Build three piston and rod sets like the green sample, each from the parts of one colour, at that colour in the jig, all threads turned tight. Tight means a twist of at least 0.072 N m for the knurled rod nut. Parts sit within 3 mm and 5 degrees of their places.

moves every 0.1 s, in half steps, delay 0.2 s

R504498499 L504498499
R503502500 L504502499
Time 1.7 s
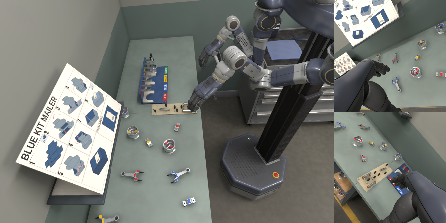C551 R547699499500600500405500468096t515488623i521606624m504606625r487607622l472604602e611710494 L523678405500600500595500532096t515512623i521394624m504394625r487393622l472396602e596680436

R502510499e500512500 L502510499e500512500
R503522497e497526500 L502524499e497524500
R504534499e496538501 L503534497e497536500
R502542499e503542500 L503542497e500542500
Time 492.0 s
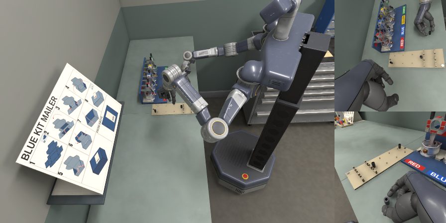C551 R512765512536576447414505449013t515527624i515566626m507544570r490541562l478540556e591724562 L487710440515597479554474420012t515473624i515435625m507457574r490460566l478461560e532687372

Rm500500502r500500502l500500501
Rm500500502
Rm500500502l500499501
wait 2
R496484511t500502500i500496499l501500501
R489470520t501507499i501491498m500500499r500500499l501500499
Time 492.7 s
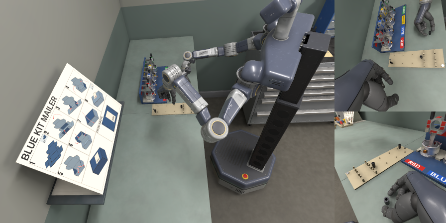C551 R512765512536576446414505449014t515527624i515568626m507543574r490540566l478539559e591724562 L487710440515597479554474420012t515473624i515435625m507457574r490460566l478461560e532687372

R489462520508498506500t500502500i500496499m499500500r499500500l501500501
R493464514517496514500t501507498i501493498m500500499r500500498l500500499
R503474500530496522500t500497501i500504501m500500501r500500501l500500501
R514488485538496528500m500500501e521494527
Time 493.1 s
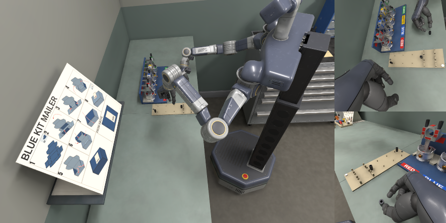C551 R509760516534580450414505449007t515531624i516562624m506543573r490540565l479539559e590721563 L486710440515597479554474420012t515473624i515435625m507457574r490460566l478461560e532687372

R518494479540496531500e524494527
R520496477543496531500
R520496477543494531500i499501500
R518496479539494530500
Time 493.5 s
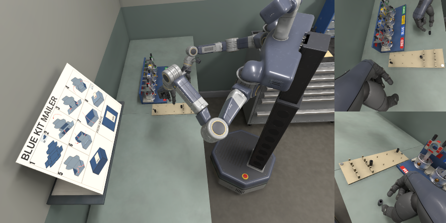C551 R511758514517596476415502447011t515529625i516565625m506543574r490540566l479539560e594719569 L487710440515597479554474420012t515473624i515435625m507457574r490460566l478461560e532687372

R511496488524496519500
R505498496
R501500502501500502500
hold
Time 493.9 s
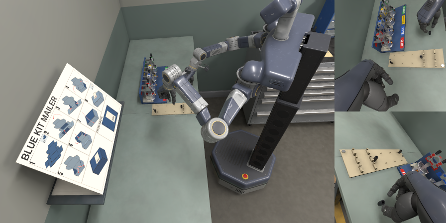C551 R512757511501600500417500444011t515528625i515565625m506543574r490540566l479539560e596718571 L487710439515597479554474420012t515473624i515435625m507457574r490460566l478461560e532687372

hold
R504514499
R504528499
R504532502500502500500
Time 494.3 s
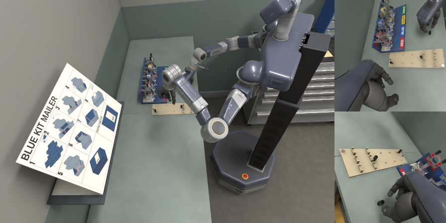C551 R512758511500600500417500444011t515528625i515565625m506543574r490540566l479539560e596718571 L487710440515597479554474420012t515473624i515435625m507457574r490460566l478461560e532687372

R503528503
R501516502
hold
hold
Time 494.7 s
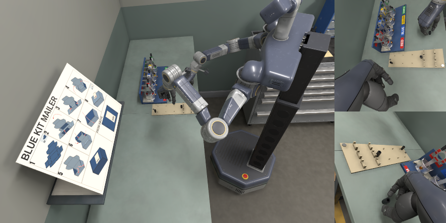C551 R513764511500600500416500445011t515528625i515565625m506543574r490540566l479539560e598721570 L487710440515597479554474420012t515473624i515435625m507457574r490460566l478461560e532687372

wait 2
Rt500506500i501496500
hold
Rt499506500i500496500
Rt500505500i500496500
Rt500505500i500496500
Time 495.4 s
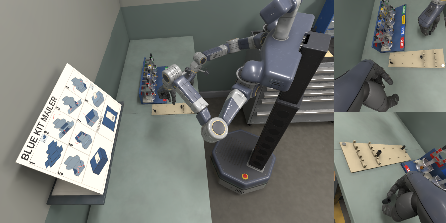C551 R512765511500600500416500445008t515531625i516564625m506543574r490540566l479539560e598722570 L487710440515597479554474420012t515473624i515435625m507457574r490460566l478461560e532687372

Rt500502500i500499500
Rt500505498i500496498m500500499r500500499l500500499
R503500500t501506497i501494498m500500497r500500497l500500497
Rt500508497i501493498
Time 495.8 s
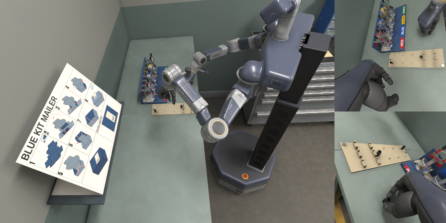C551 R512764511500600500416500445002t515535625i516561626m506543574r490540566l479539560e598722570 L487710440515597479554474420012t515473624i515435625m507457574r490460566l478461560e532687372

Rm500500497r500500497
Rt500507499m500500497r500500497l501501498
Rt501507499m500500497r500500497l501501498
hold
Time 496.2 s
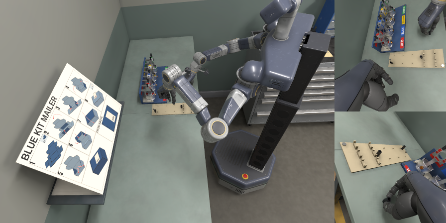C551 R512765511500600500416500445001t515536624i516560625m506544571r490540563l478539557e598722570 L487710440515597479554474420012t515473624i515435625m507457574r490460566l478461560e532687372

R503486500m500500497r500501498l500500498e497490505
R503466500e492480509
R502448509e492476512
R503436524498504501500e497472518
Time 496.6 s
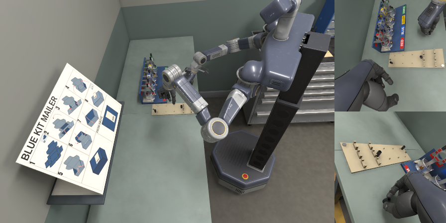C551 R512764511500600500416500445001t515536625i516560625m506544568r490540560l479540555e597721570 L487710440515597479554474420012t515473624i515435625m507457574r490460566l478461560e532687372

R499432551498510501500
R497438579500516503500
R498442598500520503500
R497442603498522501500
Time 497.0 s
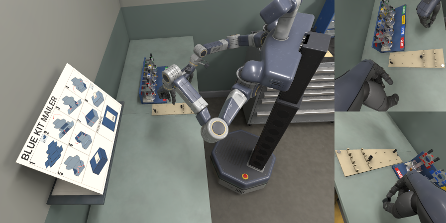C551 R512751517500600500415499448001t515536625i516560625m507544567r490541559l479540554e597715574 L487710439515597479554474420012t515473624i515435625m507457574r490460566l478461560e532687372

R496442602498520501500
R496444599500520503500e521468527
R497452588500518503500
R498460571498514501500
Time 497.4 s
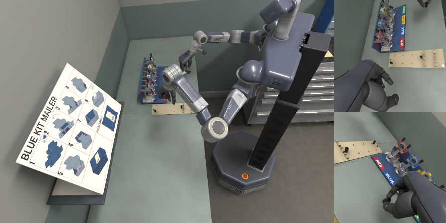C551 R511740536498600499408498461001t515536625i516560625m507544567r490541559l479540554e604711580 L487710440515597479554474420012t515473624i515435625m507457574r490460566l478461560e532687372

R500474545500510500500
R501488520
hold
hold
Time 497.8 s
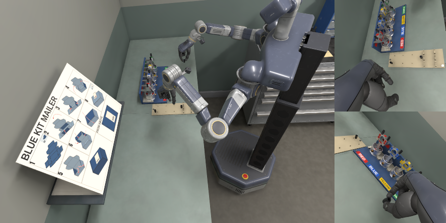C551 R510730553497600499404496472001t515536625i516560625m507544567r490541559l479540554e607706584 L487710440515597479554474420012t515473624i515435625m507457574r490460566l478461560e532687372

R503500497
hold
hold
R503500497
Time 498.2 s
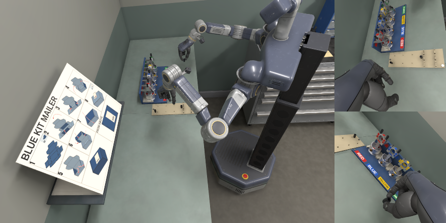C551 R510730555497600499404497473001t515536625i516560625m507544567r490541559l479540554e607706584 L487710440515597479554474420012t515473624i515435625m507457574r490460566l478461560e532687372

hold
hold
hold
B501500504
B504499514
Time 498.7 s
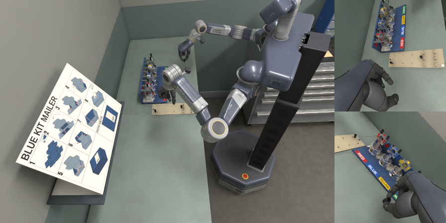C551 R510730554497600499404497473001t515536625i516560625m507544567r490541559l479540554e607706584 L487710440515597479554474420012t515473624i515435625m507457574r490460566l478461560e532687372

B508497528
B511496542
B514495553
B517495562
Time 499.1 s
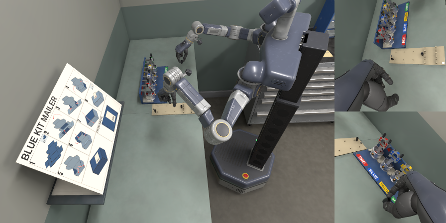C551 R504730549497600499406496467001t515536625i516560625m507544567r490541559l479540554e600706585 L487710433516597479558474423012t515473624i515435625m507457574r490460566l478461560e535687370

B519495569
B519495572
R502498499 B519494571
B518494567
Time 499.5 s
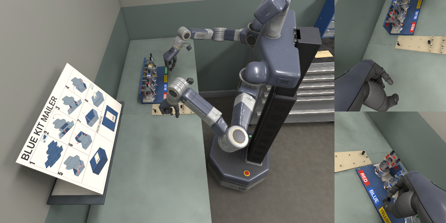C551 R484730530497600498414496449001t515536625i516560625m507544567r490541559l479540554e573706583 L490710413520597483572474436012t515473624i515435625m507457574r490460566l478461560e549687361

Rt502507498r500501499 B517495561
B514496551
B510497539
B506498526
